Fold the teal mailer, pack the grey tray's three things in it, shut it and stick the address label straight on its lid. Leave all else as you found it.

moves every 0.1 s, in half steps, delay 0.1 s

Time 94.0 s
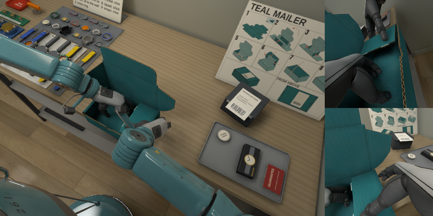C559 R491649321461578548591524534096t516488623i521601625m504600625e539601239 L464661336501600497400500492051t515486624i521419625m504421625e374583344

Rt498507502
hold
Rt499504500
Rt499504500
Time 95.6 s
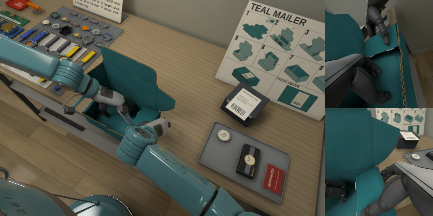C559 R492652322463584540590521538089t517494624i521601625m504596625e538600243 L464661336501600497400500492051t515486624i521419625m504421625e374583344

R503504510481502481500t498514500m500489500
R502504507486502480500t499508501i500494501m500498500
R502506507491504482500t499521501i500482502m500495500
R504506506493506483500t501535497i499473500m500491499
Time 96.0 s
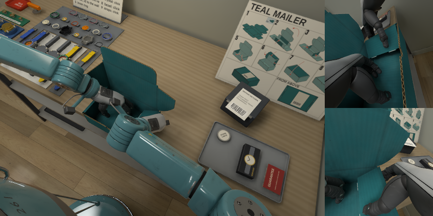C559 R492653323474591531592514536077t516502624i521598626m504589625e535600249 L464661336501600497400500492051t515486624i521419625m504421625e374583344

R502506505495506485500t501537495i499474499m500488498
R501506504495506485500t500531493i500475497m500487498
R497506503496506486500t499522493i500472494m500485498
R497506503498504489500i501473493m500485498
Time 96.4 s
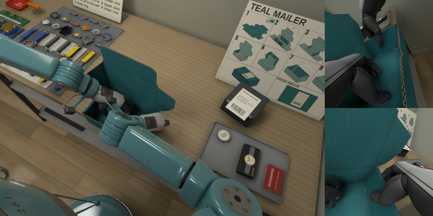C559 R494654323488595528596504529027t518534622i520579626m504573623e530601255 L464661336501600497400500492051t515486624i521419625m504421624e374583344

R499506504499504491500t497508498i501480496m500490499
R499506504499506491500t496501500i501487498m500498501e488498515
R499508502501506492500t495498501i501491499m500503502
R499510502501504492500t495505499i501484497m500500501
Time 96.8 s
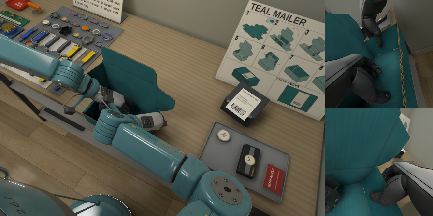C559 R494655323496596528597497524024t519532623i520576625m504565623e527601258 L464661336501600497400500492051t515486624i521419625m504421625e374583344

R500510500501506492500t497518493i500477494m500496498
R500512500501508492500t497522491i500476493m500493497
R500512500503508491500t497525490i500474492m500492497
R501512498503508491500i500473492m500494499
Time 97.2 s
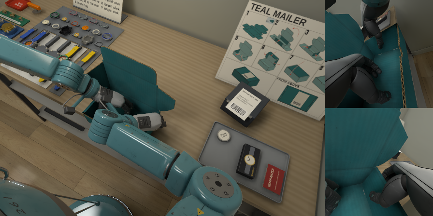C559 R494655323502596529598492519020t519532622i520574625m504562622e525602260 L464661336501600497400501492051t515485624i521419625m504420625e374583344

R503514499503510491500i500474492
R503516499503510491500t496524491
R503516499501508490500m501495498
R504518499501506492500
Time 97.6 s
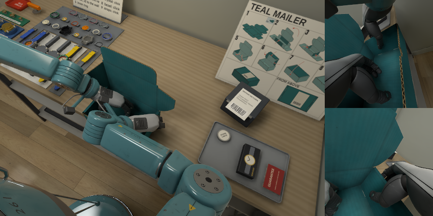C559 R494655323510594532598486511018t519533622i520572625m504561623e522604261 L464661336501600497400501492051t515485624i521419625m504420625e374583344

R504516499499504496500
hold
Rt494523491i500477493m500494498
R506514500497498501500
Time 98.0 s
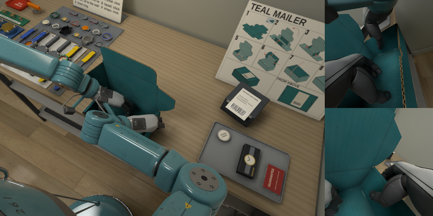C559 R494655323512594533598484508018t520533622i521571625m505561623e520605262 L464661336501600497400501492051t515485624i521419625m504420625e374583344

R509514499497496508500
R509512499496496511500
R509510499496494511500
R509510499495494513500t493524490
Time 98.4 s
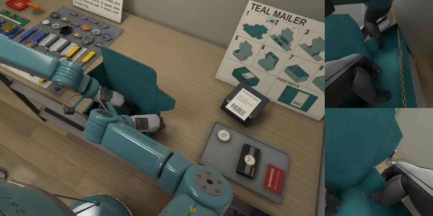C559 R495655323505595532599492511018t520532623i521570625m504560623e523604260 L464661336501600497400501492051t515485624i521419625m504420625e374583344

R509510499497494516500
R507508498497492514500
R507508498496494511500
R504508499497496508500t494525490i499481494m500497498
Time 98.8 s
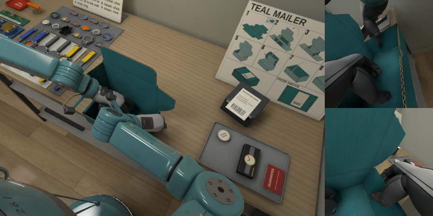C559 R495655323495595530599501514013t517534622i521567624m504557622e526603257 L464661336501600497400500492051t515486624i521419625m504420625e374583344

Rt495526489i499479493m500494498
Rt498521492m500496500
hold
Rt498523491i499479493m500495499
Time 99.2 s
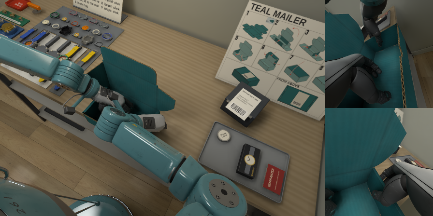C559 R496655323494595530599502514007t515537622i521565624m504555622e527603257 L464661336501600497400500492051t515486624i521419625m504420625e374583344

hold
R498506499t498524490i499478493m500494498
R498508499499498497500
R498510499500500494500t498525489i499478492m501493497e495498509
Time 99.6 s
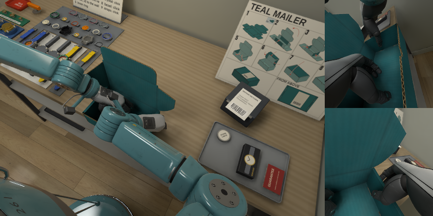C559 R496655323495595530599501514007t515537623i521565625m504554622e527603257 L464661336501600497400500492051t515486624i521419625m504420625e374583344

R496514501502502488500
R494518500502504482500
R494522500501504479500
R494524500501504479500
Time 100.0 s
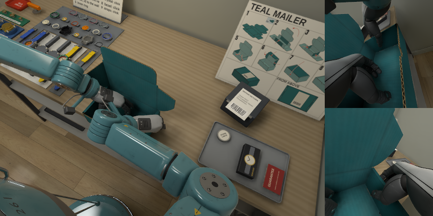C559 R496656323509594532599488509006t516538623i521564625m504554622e522604261 L464661336501600497400501492051t515485624i521419625m504420625e374583344

R496524501500504483500
R496524501500502489500t503526487i499479492m500495498
R498524499500500494500
Rt502520491i499483494m500496498
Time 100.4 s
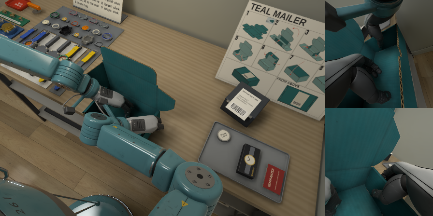C559 R495657323519593533597478506003t518541622i520564625m504555623e518606263 L464661336501600497400501492051t515485624i521419625m504420625e374583344

R501516503497498503500t498506498i500493498m500498499
R503512503496496505500t497497501i501500500m501500500
R503510503497496508500t497496501i501501500m500501500
R501506503t497496501i501502500m500502500
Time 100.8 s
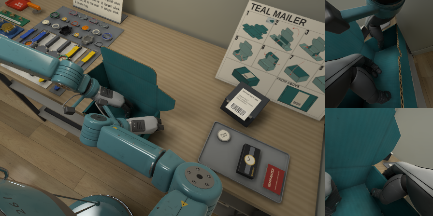C559 R495657323518593533597479507005t519540622i520565625m505555623e518606263 L464661336501600497400501492051t515486624i521419625m504420625e374583344

R501500503500498506500t497497500i500502500m500503500
R501498503t498493500i500505500m500507500
R501498503t498488501i500508500m500511501
R499500502499500502500t498487501m500510502
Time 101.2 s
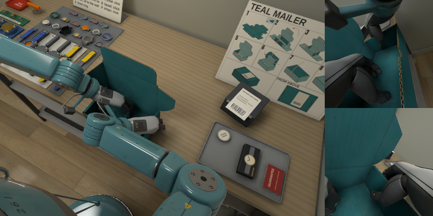C559 R495657323514594533598482508020t516532623i521571625m504562623e520606262 L464661336501600497400500492051t515486624i521419625m504421625e374583344

Rt499492501i500502500m500507502
R502502501t500497501i500498500
Ri500495500m500502501
R500492500
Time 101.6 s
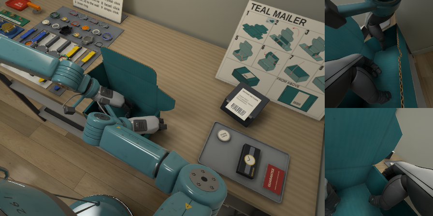C559 R495657323513594532598483508032t515524624i521573625m504569625e520606262 L464661336501600497400500492051t515486624i521419625m504421625e374583344

R499470497500498500500
R499448496496494501500e520466509
R498432493489486500500e533434522
R501436492485478501500t500504500i500496500m500495500e538424520
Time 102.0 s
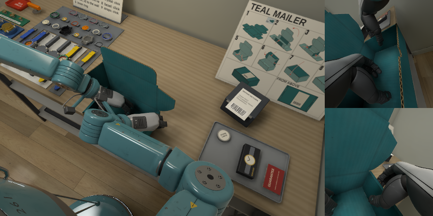C559 R495647321511595530598484514030t515524624i521570625m504570625e524598264 L464661336501600497400500492051t515486624i521419625m504421625e374583344

R507456492480472503500
R510478495478472507500t500504500i500496500m500495500
R512494496480474508500t500501500m500499500
R511506500485480507500t500507498i500496499m500497499
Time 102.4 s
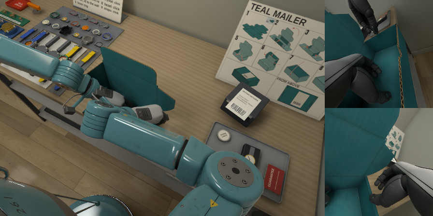C559 R496641319503598518593491535022t515528624i521565625m504565625e531589262 L464661336501600497400500492051t515486624i521419625m504421625e374583344

R506516500490488503500t500501500i500499500m500499500
R502522501t500504499i500498499m500498499
R500524500t501513496i500492497m500495498
R502522501499500502500t500498500i500501500m499500500
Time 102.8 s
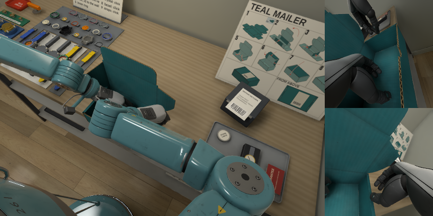C559 R496643319501599514591494540013t515533623i521562624m504562624e533589261 L464660336501600497400501492051t515485624i521419625m504420625e374583344

Rt501507498i500496499m500498499
R508506503t501513496i500492498m500496499
R511490500502500501500t502518494i500487496m501493498e510486495
R525474496507494505500t501514495
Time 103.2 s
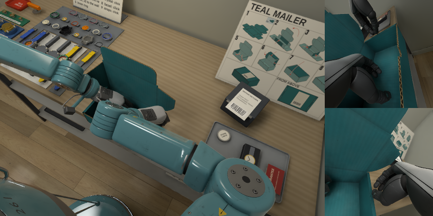C559 R497644319500599514591495541000t516543620i521556622m504559623e533589260 L464661336501600497400501492051t515486624i521419625m504420625e374583344

R544468488515488512500t499485505i500508503m500506502
R561474483521482518500i500508503
R570480482522480521500
R567482490524478521500
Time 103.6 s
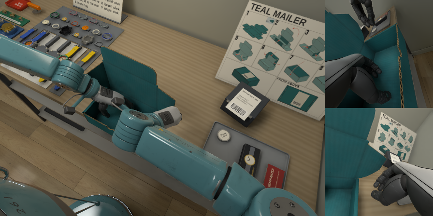C559 R508637316486595527586499551015t515532624i521562625m504563625e546583241 L464661336501600497400500492051t515486624i521419625m504421625e374583344

R559480508526480522500
R553480525526480522500
R546478537526480522500
R539480547526480522500e507486467
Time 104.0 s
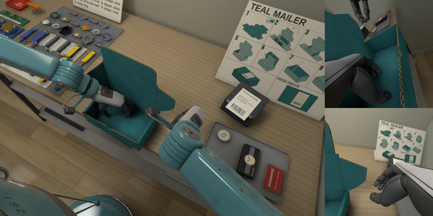C559 R518633319469587539579501561018t515530624i521563625m504563625e551580225 L464661336501600497400500492051t515486624i521419625m504421625e374583344

R530486555526482522500e503492491
R512490557524484521500
R483492549521486518500
R459496526516494514500
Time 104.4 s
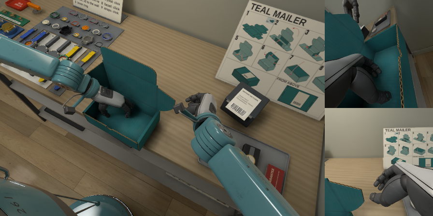C559 R522629330451573548570500571018t515530624i521563625m504563625e552578222 L464661336501600497400500492051t515486624i521419625m504421625e374583344

R451500489509502510500
R449502463503512503500
R445502457502524501500
R444502468500534500500
